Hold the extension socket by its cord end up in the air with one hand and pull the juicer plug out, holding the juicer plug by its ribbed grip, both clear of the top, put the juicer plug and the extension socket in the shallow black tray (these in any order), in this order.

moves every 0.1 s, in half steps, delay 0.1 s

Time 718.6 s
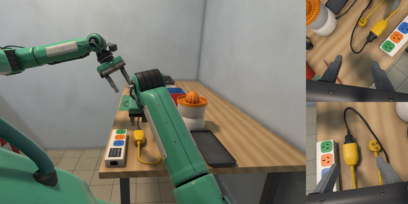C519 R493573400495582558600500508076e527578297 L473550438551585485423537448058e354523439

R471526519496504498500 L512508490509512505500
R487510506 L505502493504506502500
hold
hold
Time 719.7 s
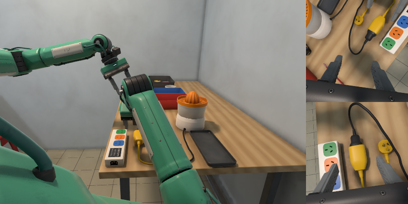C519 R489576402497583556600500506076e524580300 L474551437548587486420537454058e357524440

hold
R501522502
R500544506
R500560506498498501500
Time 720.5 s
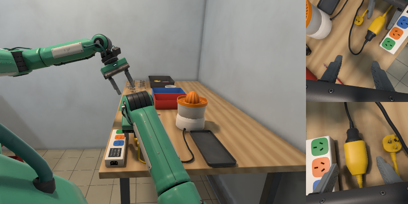C519 R489591405496583555600500507076e522584295 L475551437548587486420537454058e357524440

hold
hold
R499498498500500500460
R499498498500500500460
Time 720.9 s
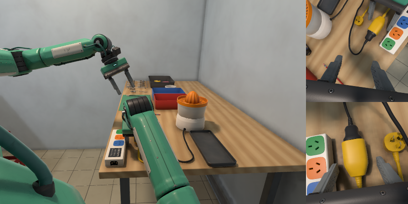C519 R489593405496583555600500507072e522584295 L475551437548587486420537454058e357524440

R500498497500500500460
R500498497500500500460
R500492497500498500490
R499470498502494499490 L505504488501500502500
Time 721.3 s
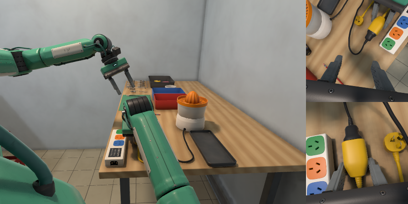C519 R489593405496583555600500507043e522584295 L475551437548587486420537454058e357524440

R502446499503490500490 L509510477503502503500
R506426500503478500500e521470522 L514516467503504503500
R511418501500468500500e526460525 L518520462504504502500
R511424501500464500500 L518522459504504502500
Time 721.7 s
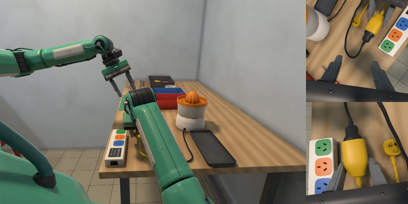C519 R490582405489583555598500519043e526578299 L477554433546588486418536455058e361526440

R514434501500466500500 L516520460504504502500
R514448501501470502500 L513516466503502503500
R510460499501478502500 L512512474503502503500
R504478499502488499500 L506506485
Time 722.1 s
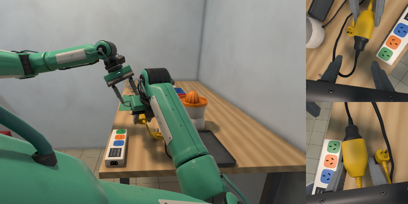C519 R493570406476583551591501541043e532570302 L480558426544589487417536458058e365528441

R502490499502496499500
hold
hold
L515518493
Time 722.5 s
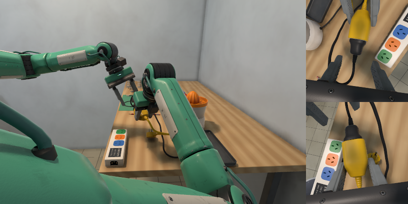C519 R493568406475583550590500544043e532570302 L481559425544589487416536459058e365528441

L527538488
R500498497 L530544486e528516502
L522534489503500500500
L513518494
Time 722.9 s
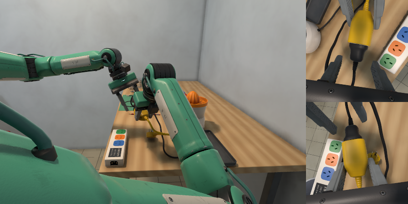C519 R493568406475583550590500544043e532570302 L486566423544589487416535459058e370531442

hold
hold
L499498496
hold
hold
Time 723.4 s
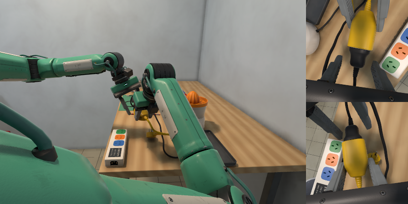C519 R493568406475583550590500544043e532570302 L487568422544589488416536459058e371531442

L500498497500500500460
L500498497500500500460
L500498497500500500460
L500496497500500500467
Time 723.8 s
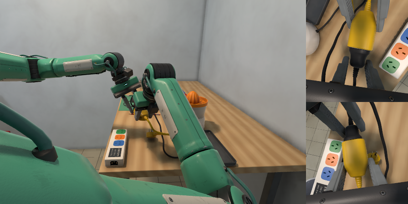C519 R493568406475583550590500544043e532570302 L487568422544589488416536459028e371531442

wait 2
R500498494 L497498500
R502498490 L495498504
R504498486 L495498509
R509498482 L493498516
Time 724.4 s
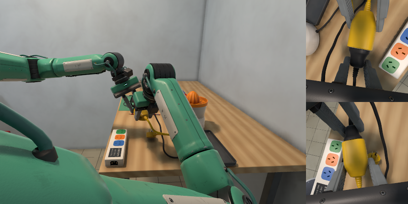C519 R493568406475582551590500544043e532570302 L487568422544589487416536459028e371531441

R512498477 L488498523
R515498472 L485496531
R515496469 L485494531
R509496477 L490494516
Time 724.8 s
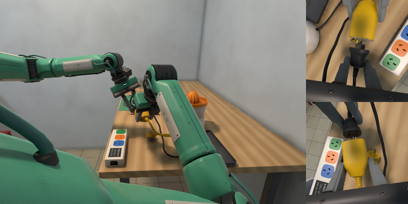C519 R495568403475583551590500544043e534571298 L485568426544589488416536459028e368531441

R507498484 L493498511
hold
hold
hold
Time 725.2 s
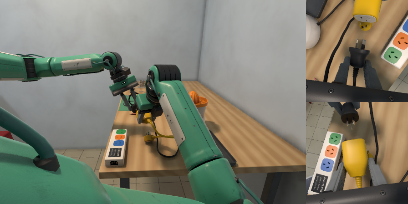C519 R496568400475583551590500544043e535571297 L484568429544589488416536459028e367530441

R498496476500502500500 L523510499500502500500
R497494453500504500500 L548526501500504500500
R498488429500506500500 L567546502502506499500
R495476416498508501500e512514458 L565556503502506499500
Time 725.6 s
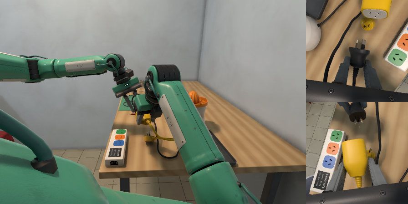C519 R496568394476583551591500542043e537573291 L490572429543589487415535461028e376534441

R492448423497508500500e513498481 L548562501
R495418441497506500500e522470508 L529558497
R500396466499504498500e543430524 L513536494
R511394485e559402524 L505512493
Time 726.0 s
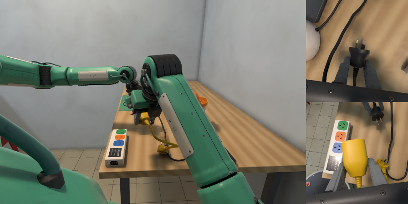C519 R495555380479583551593500538043e542567291 L499585429543589486414536463028e382539440

R540406501500502500500e560400509 L502498493
R569426510501504502500e544428497 L502496490
R591456518501504502500 L505496491503498500500
R603484523 L504496492
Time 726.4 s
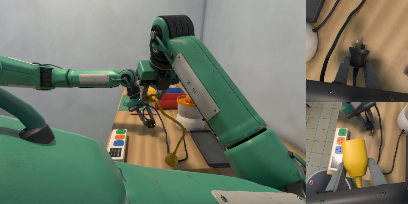C519 R505538381480583552594500535043e552552291 L500585428544589486415536463028e383540440

R608496526500502500500 L504496492
R607500525502504499500 L502496490500498500500
R606500523 L504496489501498502500
R607500525502504499500e509484495 L504496489501498502500
